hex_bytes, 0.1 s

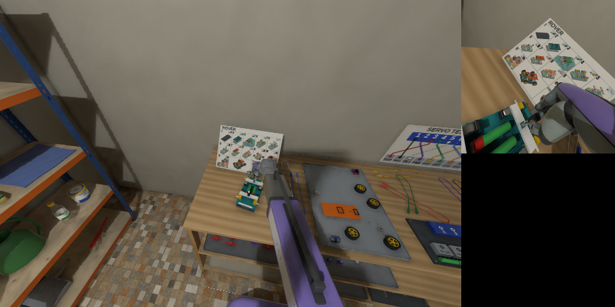R 147 759 680, 0 100 4, -13 -4 99, 8, tips 15 36 121, 24 59 122, 7 59 122, -8 28 65, -17 31 56. Base. Camera 1680, 0 65 76, 100 0 0

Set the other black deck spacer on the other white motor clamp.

8007FE820800800800FFF800800800800800800800800800800800800800800800800800800
